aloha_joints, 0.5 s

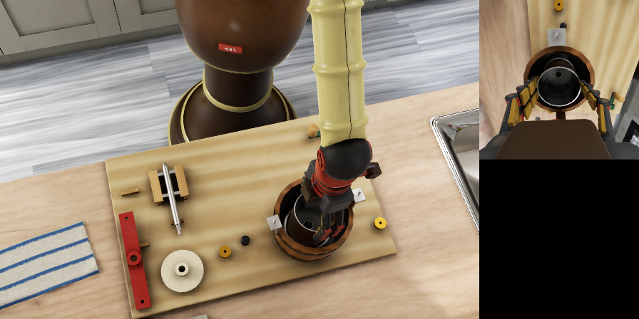R joints -23 33 25 78 0 45 84, 637 261 1071, 0 0 -100, -87 -49 0, 89. Torso joints 412. Base. Camera 1034 135 2141, -41 -4 -91, -18 98 4
[-0.406, 0.571, 0.431, 1.356, -0.004, 0.780, 1.466, 0.67, 0.412, 0.000, 0.000, 0.000]

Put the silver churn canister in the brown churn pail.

[-0.407, 0.585, 0.439, 1.353, -0.004, 0.761, 1.467, 0.60, 0.413, 0.000, 0.000, 0.000]
